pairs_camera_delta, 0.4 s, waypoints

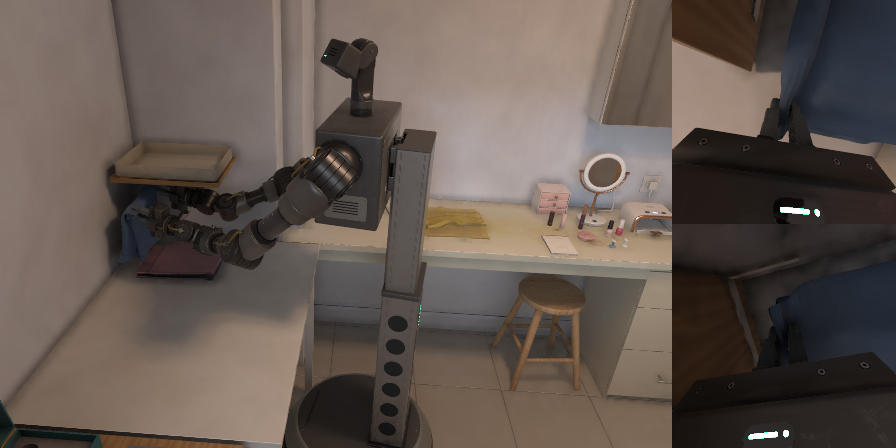R -657 -135 1970, -95 -27 16, -16 86 49, 12. L -665 -41 1790, -91 -32 27, -15 85 50, 13. Base. Camera 1062, 3 -89 -46

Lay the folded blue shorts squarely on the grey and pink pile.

R: position x=+42 y=+61 z=+27 rotation rx=-2.3 ry=+3.5 rz=-7.2 grip=-5 | L: position x=+42 y=+61 z=+28 rotation rx=-3.3 ry=+3.1 rz=-6.8 grip=-7 | base forward=+0 left=+0 turn_left=+0.0
